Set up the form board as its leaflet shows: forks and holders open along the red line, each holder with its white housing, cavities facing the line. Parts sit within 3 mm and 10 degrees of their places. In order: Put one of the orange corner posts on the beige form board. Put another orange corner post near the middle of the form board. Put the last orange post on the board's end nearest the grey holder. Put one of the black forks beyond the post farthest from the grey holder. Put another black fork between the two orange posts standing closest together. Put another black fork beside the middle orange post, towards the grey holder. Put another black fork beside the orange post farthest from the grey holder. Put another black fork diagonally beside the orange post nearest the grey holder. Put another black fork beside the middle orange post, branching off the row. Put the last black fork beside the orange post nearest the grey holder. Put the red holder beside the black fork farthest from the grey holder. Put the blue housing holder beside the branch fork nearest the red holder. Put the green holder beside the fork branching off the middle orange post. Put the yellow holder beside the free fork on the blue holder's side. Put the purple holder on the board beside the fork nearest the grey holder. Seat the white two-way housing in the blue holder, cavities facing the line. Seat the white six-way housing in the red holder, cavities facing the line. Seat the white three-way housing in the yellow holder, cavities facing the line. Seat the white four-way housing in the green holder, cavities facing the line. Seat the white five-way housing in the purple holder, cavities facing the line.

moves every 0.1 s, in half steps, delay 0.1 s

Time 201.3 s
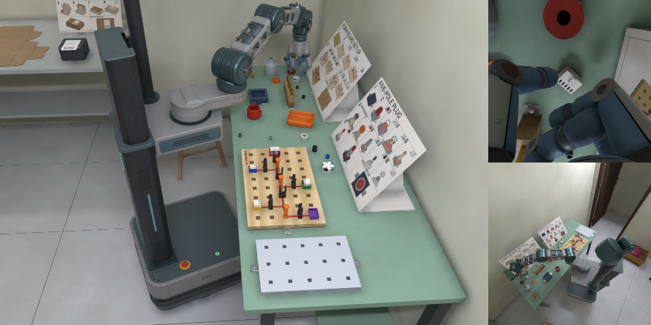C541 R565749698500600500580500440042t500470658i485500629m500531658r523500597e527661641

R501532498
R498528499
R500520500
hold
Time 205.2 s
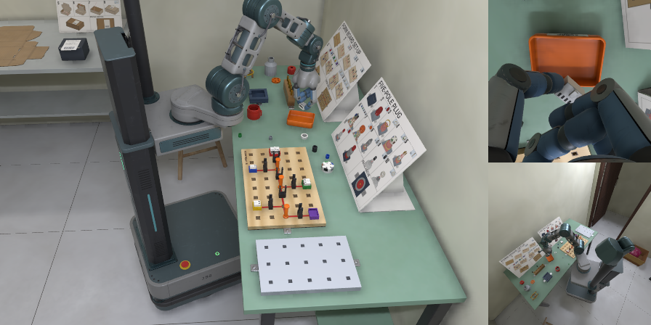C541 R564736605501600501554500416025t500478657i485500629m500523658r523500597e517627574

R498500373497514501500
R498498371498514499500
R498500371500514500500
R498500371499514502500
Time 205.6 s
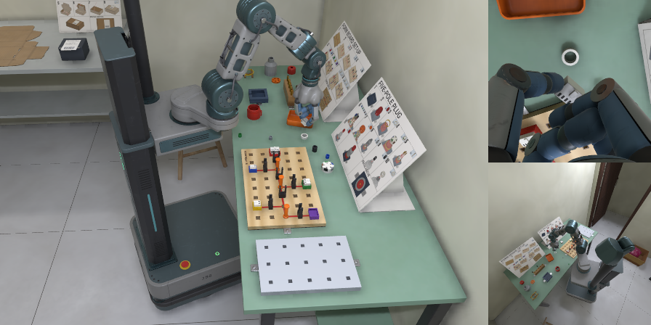C541 R563736578501600500545500411025t500478657i485500629m500523658r523500597e512624559

R500500372499514502500
R498500373499514502500
R498500373498514499500e483506442
R498500373498514499500
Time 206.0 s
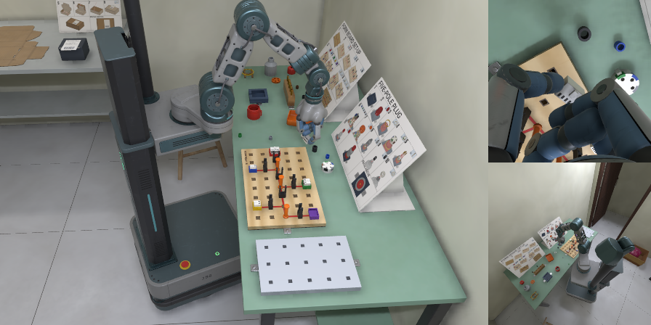C541 R563736551500600501535501406025t500478657i485500629m500523658r523500597e509623546

R498500371500514500500
R498500371500514500500
R498500373498514499500
R498500373498514499500
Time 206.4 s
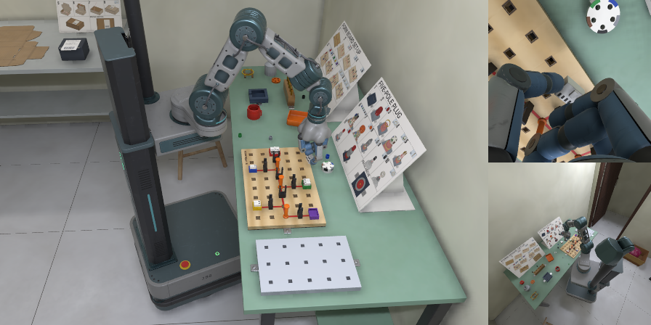C541 R562736523500600501526501403025t500478657i485500629m500523658r523500597e507625534

R500500374498514499500
R500504372500516500500
R497510375500514500500e506532437
R498520386498512499500e509538440
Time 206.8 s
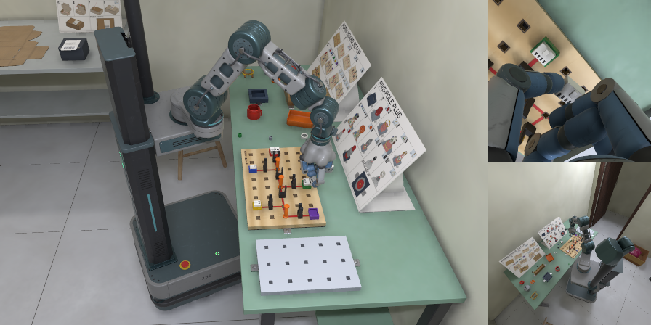C541 R562736496500600501515501401025t500478657i485500629m500523658r523500597e508629522

R498530403498510499500
R501536433498508499500
R501542466
R499532489
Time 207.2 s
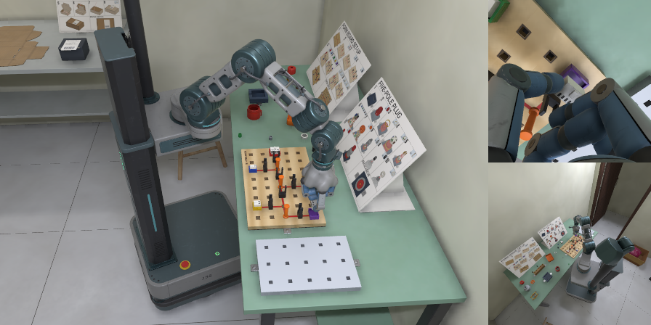C541 R561743478500600501508501400025t500478657i485500629m500523658r523500597e511637511

R500516500
hold
hold
hold
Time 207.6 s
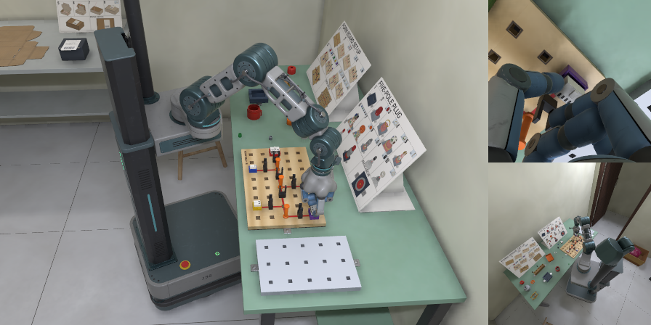C541 R561746477500600500508500400025t500478657i485500629m500523658r523500597e512639509

R502500501500502500500
R504500501
R502502501
R500504500
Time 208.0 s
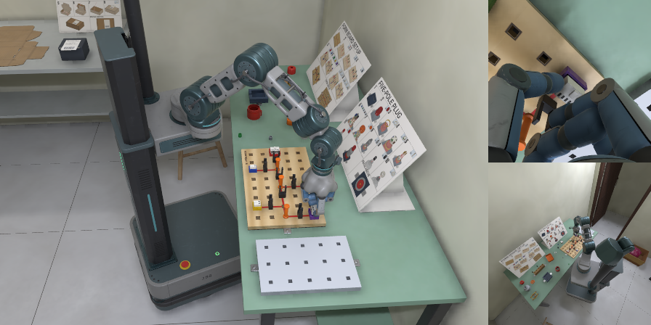C541 R562746477500600500507500400025t500478657i485500629m500523658r523500597e512639509

R500508500
R500508500
hold
hold
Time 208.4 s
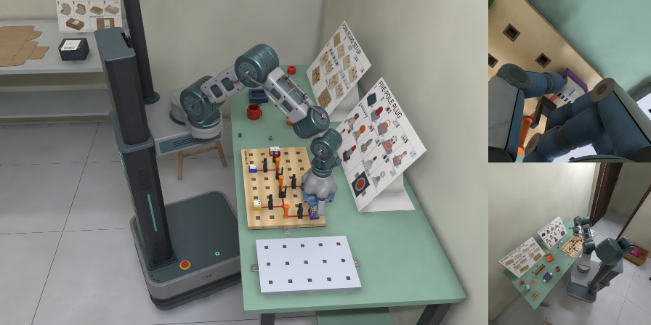C541 R562748477500600500507500400025t500478657i485500629m500523658r523500597e513640509

R500500500
hold
hold
R500506500
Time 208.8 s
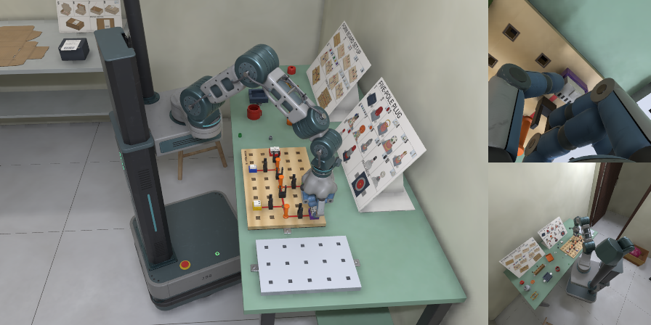C541 R562748477500600500507500400025t500478657i485500629m500523658r523500597e513640509

R500510500
R499508502
hold
hold
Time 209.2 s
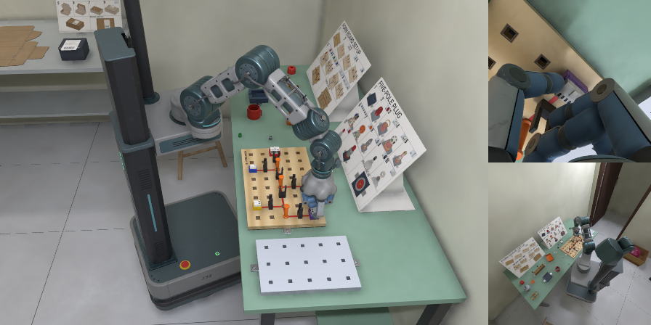C541 R562749477500600500507500400025t500478657i485500629m500523658r523500597e513641509

R500502500
hold
Rt500492500m500507500
Rt500489500
Rt500488500m500506499
Rt500498501m500503500
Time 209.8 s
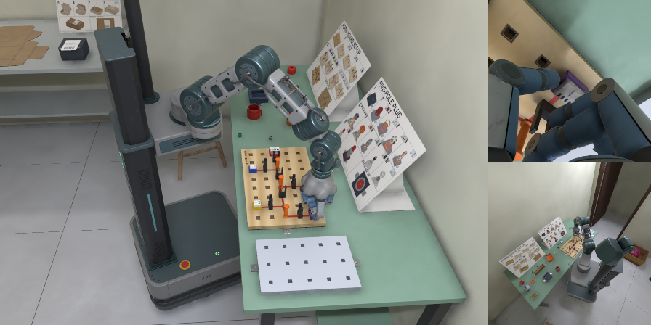C541 R562750477500600500507500400039t500470657i485500629m500528657r523500597e513641509

Rt500503500
Rt500505500m500500501
hold
Rm500499500
